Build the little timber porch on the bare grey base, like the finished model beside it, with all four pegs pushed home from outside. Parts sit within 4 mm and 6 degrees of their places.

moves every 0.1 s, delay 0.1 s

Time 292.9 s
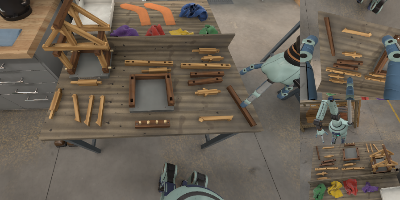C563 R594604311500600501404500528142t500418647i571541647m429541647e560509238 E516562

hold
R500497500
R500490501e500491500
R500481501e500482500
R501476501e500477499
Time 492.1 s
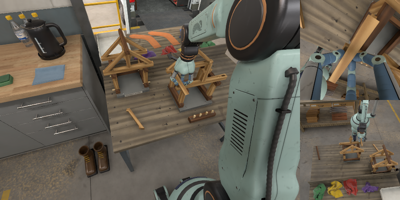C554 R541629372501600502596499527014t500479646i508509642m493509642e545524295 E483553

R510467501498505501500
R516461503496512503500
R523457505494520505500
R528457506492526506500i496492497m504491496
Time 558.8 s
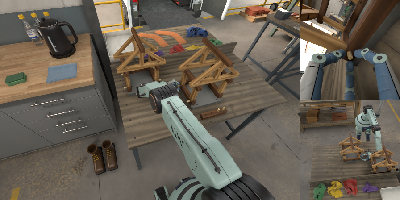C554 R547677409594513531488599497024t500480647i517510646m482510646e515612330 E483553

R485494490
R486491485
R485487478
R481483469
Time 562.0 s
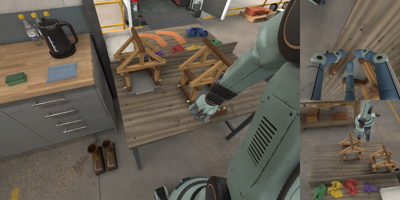C554 R568651338495598519471480594024t500480647i517510646m482510646e556517282 E483553

R558507516
R556508523
R553509527
R551511529
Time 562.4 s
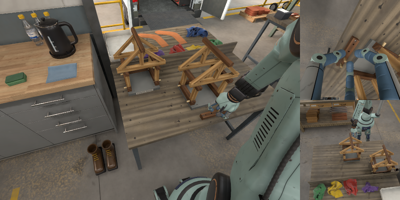C554 R593653346495598519471480594024t500480647i517510646m482510646e569524292 E483553

R545513528
R538514526
R528515520
R516515514
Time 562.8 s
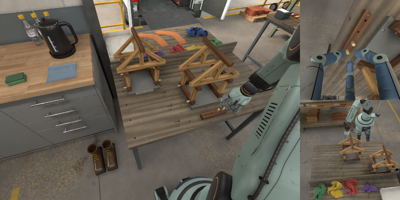C554 R612659358495598518471481594024t500480647i517510646m482510646e580534301 E483553

R508511508
hold
hold
hold
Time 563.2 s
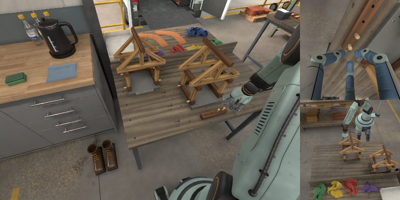C554 R615663361495598519471481594024t500480647i517510646m482510646e582537304 E483553

R499506502t500499500i501501500
R499513504
R499517504
R499517504500501499500
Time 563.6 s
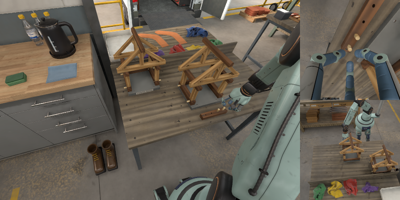C554 R615666362495598519471481594025t500480647i518510646m482510646e583540306 E483553

R499516503
R499513503
R499513502
R500511502
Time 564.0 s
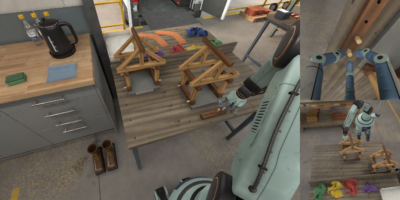C554 R614673363496598519471481594025t500479647i518511646m482510646e584544309 E483553

R500507502
R500502501
hold
hold
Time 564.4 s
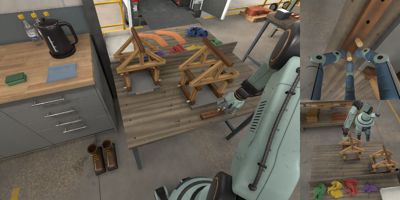C554 R614676364496598519471481594025t500479647i518511646m482510646e585545310 E483553

Rt500505500i496498500m504498500
hold
Rt500505500m504498500
Rt500505500i496498500m504497500
Rt500505500i496498500m504498500
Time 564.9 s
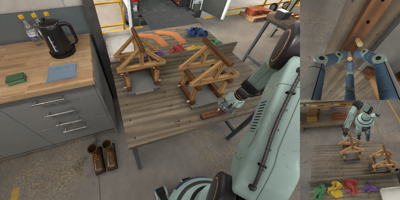C554 R614676364496598519471481594016t500485647i515509646m486508647e585545310 E483553

Rt500505500i496498500m504497500
Rt500501500i496497500m505497500
Ri496497500m500500499
Rt500506497i496497497m506497496
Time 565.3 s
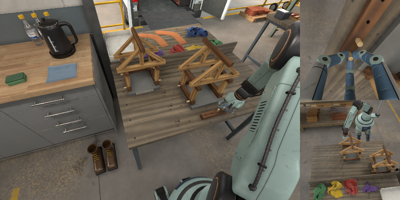C554 R614675364496598519471481594010t500487647i512507647m489506648e585545310 E483553

Rt500512494i488494492m513493492
R500499500t500514493i487493491m516491491
R500492500t500512494m514491492
R500485500i487493492
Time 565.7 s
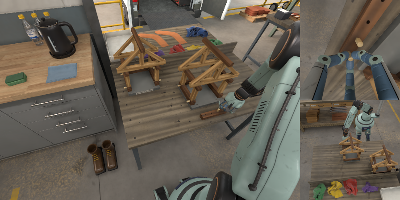C554 R614675363496598519471481594007t500489646i511506646m490506646e584544310 E483553

R500480500
R500478500
R500476500
R499475500
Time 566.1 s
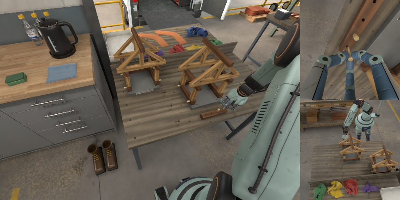C554 R614666363497598519471481594007t500490646i510506646m490506646e582538305 E483553

R499477500
R500481500
R500488500
R500496500
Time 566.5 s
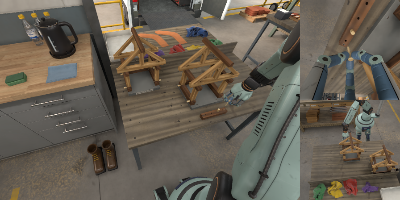C554 R614657363497598519471481594007t500490646i510506646m490506646e579534302 E483553

hold
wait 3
B500499500
B500498500
B500496500
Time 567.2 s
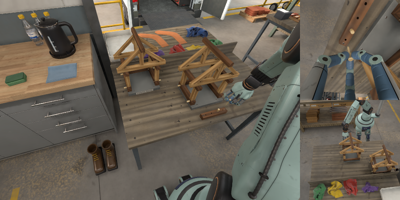C554 R614656363497598519471481594007t500490646i510506646m490506646e580534302 E483553

B500494500
B500492500
B500490500
B500487500
